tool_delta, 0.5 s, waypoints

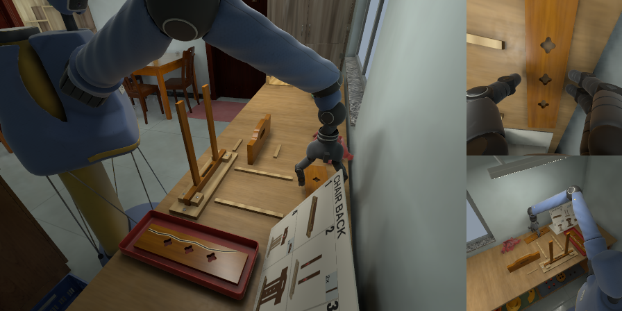R 272 540 614, 0 100 0, 97 0 -22, 87, tips 0 -56 177, 15 54 178, -15 54 178. Base. Camera 587, -3 55 83, 100 6 0

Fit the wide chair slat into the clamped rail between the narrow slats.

R498504528499500500510t500495500i500505500m500505500 B500500500
